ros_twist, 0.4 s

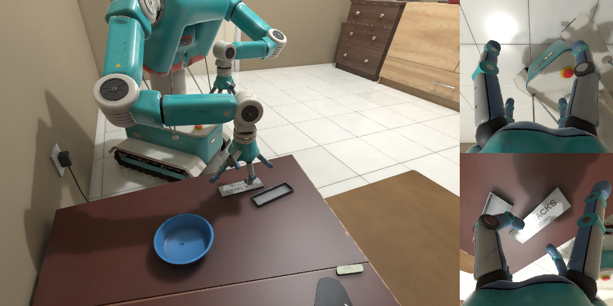R 510 -383 52, 0 0 -100, -70 71 0, 50, tips 0 -32 112, 92 0 112, 0 32 112, -95 0 110. L 289 -17 92, 0 0 -100, 0 -100 0, 126, tips 0 73 123, 73 0 123, 0 -73 123, -73 0 123. Camera 672 -888 496, -31 76 -57, 92 39 2

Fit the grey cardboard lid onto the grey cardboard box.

right_twist: {linear: {x: 0.000, y: 0.000, z: -0.011}, angular: {x: 0.00, y: 0.00, z: -0.02}}
right_gripper: {position: 0.050}
right_thumb: {thumb_x: 0.000, thumb_y: 0.000, thumb_z: 0.000}
right_index: {index_x: 0.000, index_y: 0.000, index_z: 0.000}
right_middle: {middle_x: 0.000, middle_y: 0.000, middle_z: 0.000}
right_ring: {ring_x: 0.000, ring_y: 0.000, ring_z: 0.000}
left_twist: {linear: {x: 0.000, y: 0.000, z: 0.000}, angular: {x: 0.00, y: 0.00, z: 0.00}}
left_gripper: {position: 0.126}
left_thumb: {thumb_x: 0.000, thumb_y: 0.000, thumb_z: 0.000}
left_index: {index_x: 0.000, index_y: 0.000, index_z: 0.000}
left_middle: {middle_x: 0.000, middle_y: 0.000, middle_z: 0.000}
left_ring: {ring_x: 0.000, ring_y: 0.000, ring_z: 0.000}
